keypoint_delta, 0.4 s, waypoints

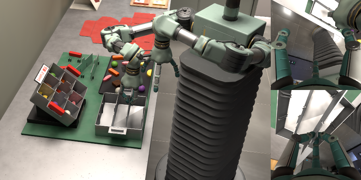R 28 1128 1454, -2 100 -4, 100 2 -9, 0, tips 0 -9 146, 5 4 145, -6 4 145. L 138 950 1386, 0 100 0, -76 0 65, 142, tips 0 82 147, 71 -41 147, -71 -41 147. Base. Camera 1259, 3 59 81, 100 -4 0

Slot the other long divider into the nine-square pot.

R500520491478499510522500506t500521486i475485478m525485478 L500500500500500501500500501 B500500500
